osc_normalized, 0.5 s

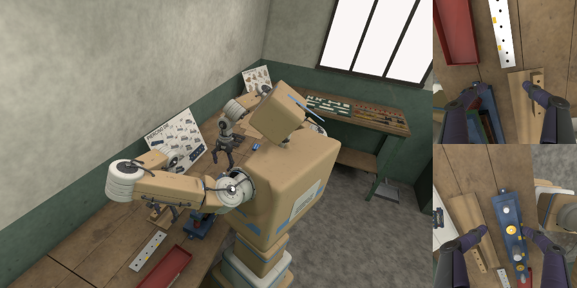R 304 -4 199, 0 0 -100, -100 -8 0, 62, tips 0 -39 146, 0 39 146. L 278 340 117, 0 1 -100, 97 23 1, 62, tips 0 39 146, 0 -39 147. Base. Camera -327 708 938, 58 -61 -55, -69 -72 7

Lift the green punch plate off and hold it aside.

[0.000, -0.002, 0.000, 0.000, 0.000, 0.000, 0.01, 0.000, 0.000, 0.000, 0.000, 0.000, 0.000, 0.052, -0.585, 0.368, 0.002, -0.008, -0.195, 0.00, 0.000, 0.000, 0.000, 0.000, 0.000, 0.000, 0.000, 0.000, 0.000]
